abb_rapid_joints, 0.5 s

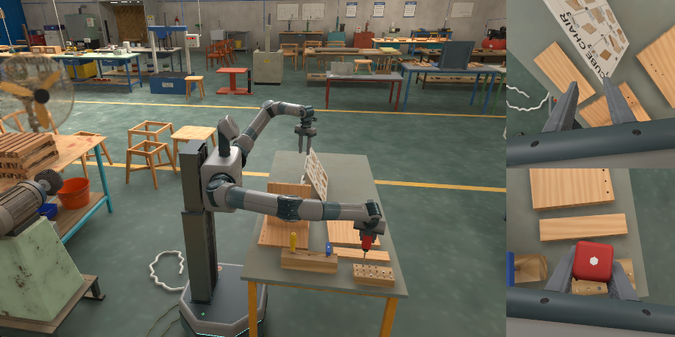R joints 107 36 -119 59 -41 67 115, 785 -267 203, 12 48 -87, 97 -24 -1, 42. L joints 143 61 -119 113 -61 97 108, 473 374 355, 0 0 -100, 87 -50 0, 42. Torso joints 625. Base. Camera 465 -1657 1220, -14 89 -44, 99 15 -1
T_ROB_R: MoveAbsJ [106.6,35.9,-118.9,59.1,-41.3,66.8,114.6], vmax, fine, tool0;
T_ROB_R: g_MoveTo 41.7;
T_ROB_L: MoveAbsJ [142.7,60.8,-119.4,113.3,-61.3,97.3,108.0], vmax, fine, tool0;
T_ROB_L: g_MoveTo 41.9;
Set_torso [625.4];
Set_base [0.0,0.0,0.0];

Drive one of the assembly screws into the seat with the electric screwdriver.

T_ROB_R: MoveAbsJ [110.7,35.3,-117.9,57.2,-40.6,71.8,116.1], vmax, fine, tool0;
T_ROB_R: g_MoveTo 31.7;
T_ROB_L: MoveAbsJ [142.8,60.9,-119.4,113.4,-61.3,97.4,108.1], vmax, fine, tool0;
